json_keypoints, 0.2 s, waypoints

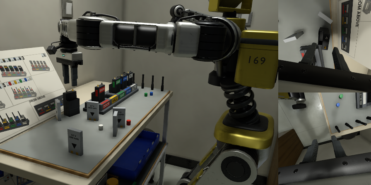R 351 -334 1040, 0 0 -100, 100 10 0, 36. L 575 183 948, 0 0 -100, 98 -19 0, 44. Base. Camera -106 835 1180, 47 -84 -28, -87 -50 4
{"right": {"points": [350.2, -333.8, 1159.5, 322.6, -336.8, 1039.4, 378.5, -331.4, 1039.6]}, "left": {"points": [575.4, 183.2, 1068.5, 606.4, 176.8, 948.5, 544.1, 189.0, 948.5]}, "base": [0.0, 0.0, 0.000]}

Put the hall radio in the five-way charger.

{"right": {"points": [350.3, -333.9, 1159.4, 322.7, -336.9, 1039.3, 378.6, -331.5, 1039.5]}, "left": {"points": [578.6, 187.1, 1060.5, 610.1, 183.9, 940.5, 546.9, 189.5, 940.5]}}
